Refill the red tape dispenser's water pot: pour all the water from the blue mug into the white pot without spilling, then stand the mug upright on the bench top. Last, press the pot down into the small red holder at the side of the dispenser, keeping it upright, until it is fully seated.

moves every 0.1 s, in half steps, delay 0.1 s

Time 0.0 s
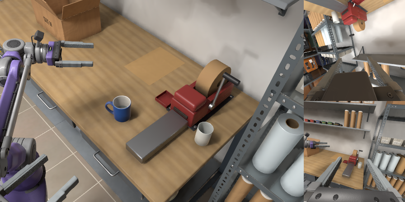C547 R460631321556507583583495444080e354653337 L458648440599507512489490599080e407650329

hold
L497504508508500503500
L496512521518500507500
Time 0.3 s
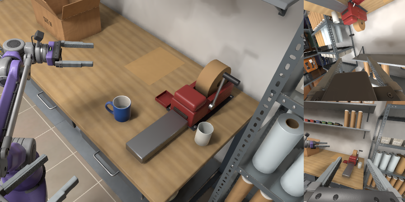C547 R460631321556507583583495444080e354653337 L458648440599507512489489599080e407650329

L493518535530502513500
L489524548541504518500
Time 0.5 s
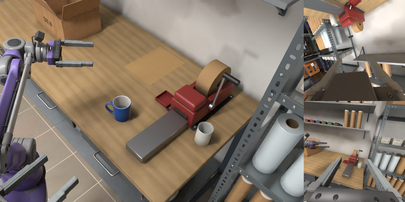C547 R460631321556507583583495444080e354653337 L457649442599509513489480597080e407648330

L486530557551504523500
L483534559557506526500
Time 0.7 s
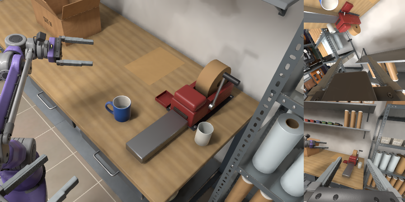C547 R460631321556507583583495444080e354653337 L456652448598514513493463593080e407645335

L481538558559508528500
L480542557559510528500
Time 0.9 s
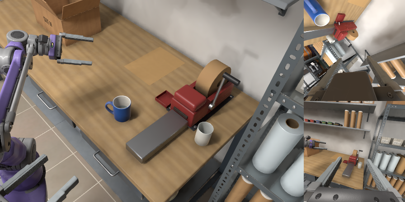C547 R460631321556507583583495444080e355653337 L454656455597521514500443582080e407642341

L480544551559512528500
L479546544559516528500
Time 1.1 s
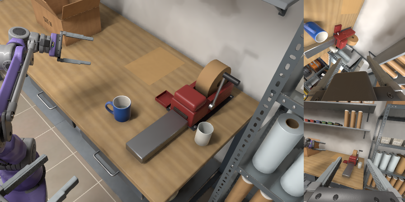C547 R460631321556507583583495444080e354653337 L452661461595527516510427567080e407639347

L479548538556518528500
L480550534555520530500
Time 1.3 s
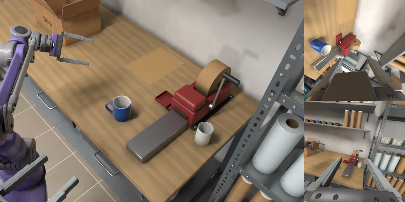C547 R460631321556507583583495444080e354653337 L450666465593534516522416549080e407637351

L483552528555524530500
L484552524554526528500
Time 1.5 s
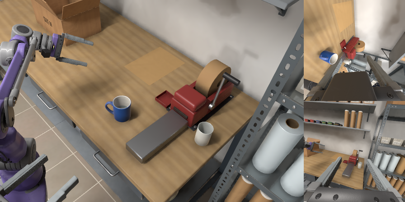C547 R460631321556507583583495444080e354653337 L447671469590540517535411528080e406636355

L486552517554528528500
L490552510552532527500
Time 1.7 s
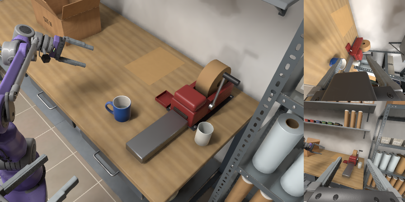C547 R460631321556507583583495444080e354653337 L446676471588545516543411512080e406635359

L494554503549534527500
L496554499549536527500
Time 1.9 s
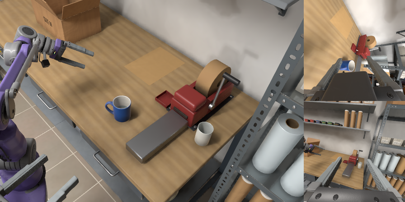C547 R460631321556507583583495444080e354653337 L445683472585551515553417483080e405634361

L501552493548540526500
L506552486545542526500
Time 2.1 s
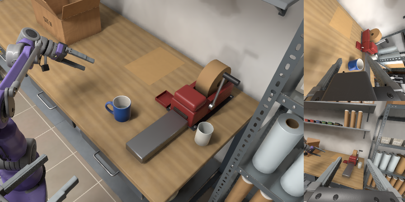C547 R460631321556507583583495444080e354653337 L445689472581557513557428460080e405634362

L509552480544544524500
L513552476541548521500
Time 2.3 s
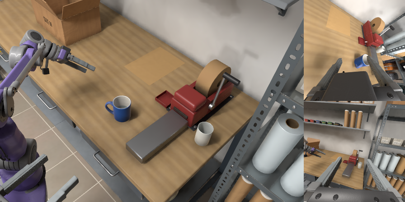C547 R460631321556507583583495444080e354653337 L445695470578562511555442440080e404633363

L517550472540550520500
L520550466538550518500
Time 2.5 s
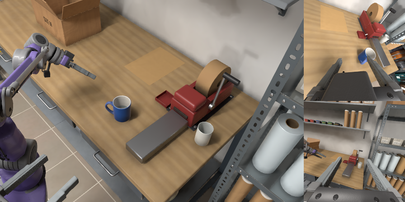C547 R460631321556507583583495444080e354653337 L447700467574567506546456423080e404633363

L523548458537552517500
L526546455535554516500
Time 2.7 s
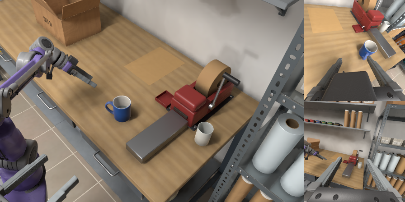C547 R460631321556507582583495444080e354653337 L449706463571571502532471410080e403633363

L526542455532552513500
L523538458527546510500
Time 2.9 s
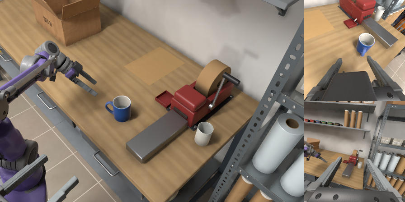C547 R460631321556507582583495444080e354653337 L452711458566575498514485402080e401633362

L518530462521538507500
L514522469516530504500
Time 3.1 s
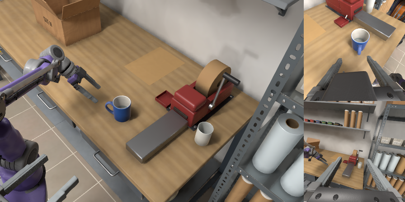C547 R460631321556507582583495444080e354653337 L455715454563577495498494400080e400633361

L509512480508518503500
L503504494503508503500
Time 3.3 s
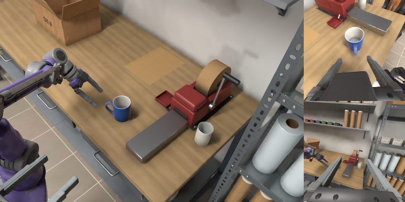C547 R460631321556507582583495444080e354653337 L456717450562578492488500401080e399633361

hold
L500500500
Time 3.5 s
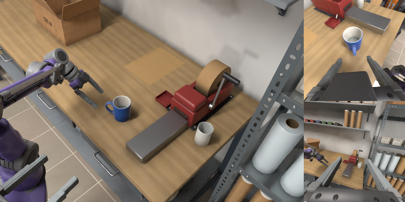C547 R460631321556507583583495444080e354653337 L456717450561579492486500401080e398633361

L500500500499500499492
L507508499
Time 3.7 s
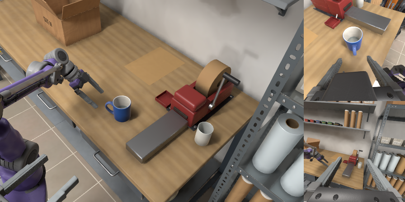C547 R460631321556507583583495444080e354653337 L456717450561579492486500401080e398633361

L518522496500498500465
L530536493
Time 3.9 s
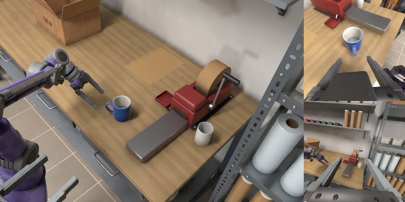C547 R460631321556507583583495444080e354653337 L457718450561579491486500401080e399633362

L535544493500498500460
L537546494500498500462
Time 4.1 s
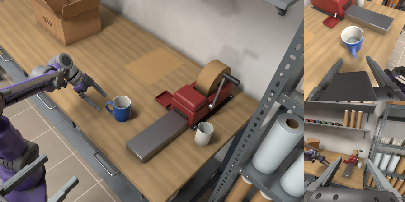C547 R460631321556507583583495444080e354653337 L461723449561579492487500401069e398633363

L534544494
L527534496
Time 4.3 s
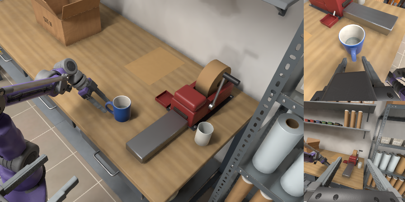C547 R460631321556507583583495444080e354653337 L465728449561579492488500401040e399632367

L518522496
L510512499
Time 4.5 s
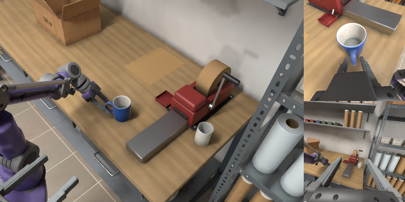C547 R460631321556507582583495444080e354653337 L467731448561579492488500401038e399632370

hold
hold
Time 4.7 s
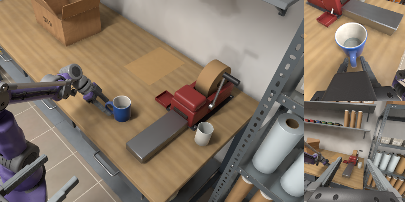C547 R460631321556507582583495444080e354653337 L468732448561579492488500401038e400631372

L500500500500500500462
hold
hold
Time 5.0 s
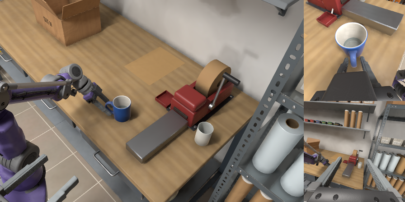C547 R460631321556507583583495444080e354653337 L468732448561579492488500401038e400631372

hold
hold
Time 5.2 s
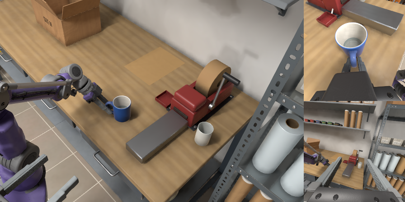C547 R460631321556507583583495444080e354653337 L468732448561579492488500401014e400631372

hold
hold
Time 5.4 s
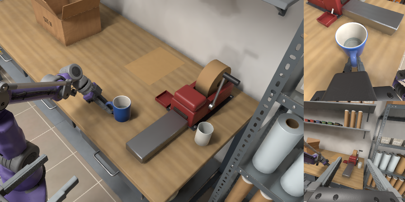C547 R460631321556507583583495444080e354653337 L468732448561579493488500401014e400631372

hold
L503486500
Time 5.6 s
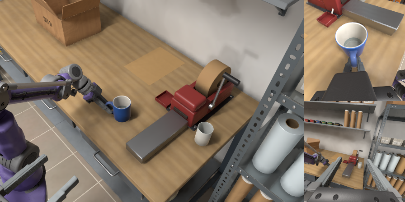C547 R460631321556507583583495444080e354653337 L468732448561579493488500401014e400631372

L508470500
L518454496
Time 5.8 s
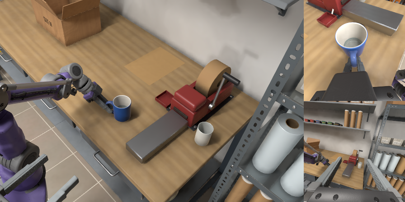C547 R460631321556507583583495444080e354653337 L469730448560579492488500401014e400631371

L531444489
L550442479
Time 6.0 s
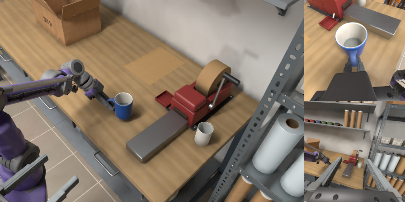C547 R460630321556507582583495444080e354653337 L471725447560579492488500401014e398632368

L565446469
L572456459500496497500
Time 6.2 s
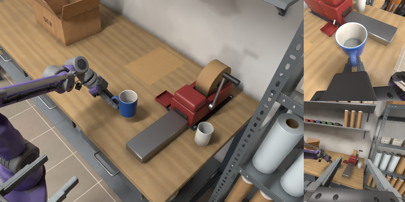C547 R460630321556507582583495444080e354653337 L477719445560580493488500401014e396632365

L574466452500490497500
L575474445500486497500
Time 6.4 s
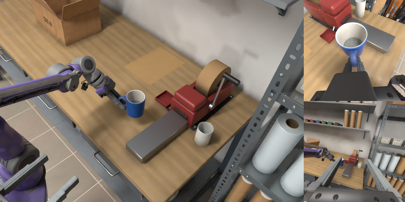C547 R461631321556507582583495444080e354653337 L485715440560580494490500400014e392632364

L577480444500486497500
L575486442499486496500
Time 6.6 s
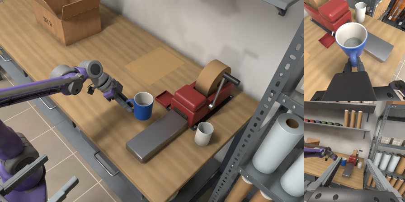C547 R460631321556507582583495444080e354653337 L493713434560580498496500400014e388632364

L575490442499486496500
L574494441500486497500
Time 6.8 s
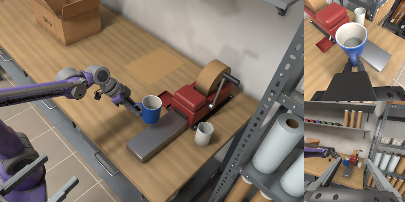C547 R460631321556507582583495444080e354653337 L501712428561579501502500400014e386632366

L572496439499486499500
L571498438496486499500
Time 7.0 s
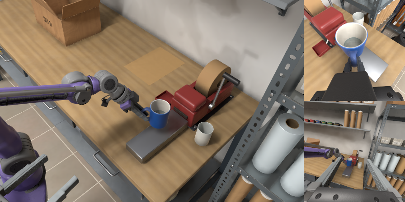C547 R460631321556507582583495444080e354653337 L510711421561579505507500400014e385632369

L571498435493486501500
L569500434490486501500
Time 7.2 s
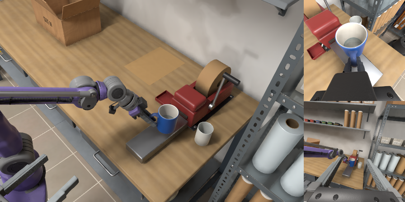C547 R460631321556507582583495444080e354653337 L517711415560580507513499401014e387631373

L569500434489486503500
L568502432486486503500
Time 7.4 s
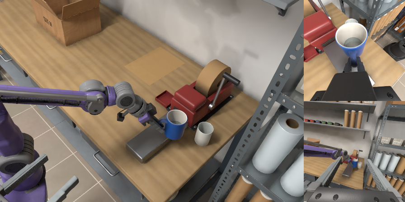C547 R460631321556507582583495444080e354653337 L525712407558581507518495402014e391631376

L568502432484484504500
L567504434482482504500
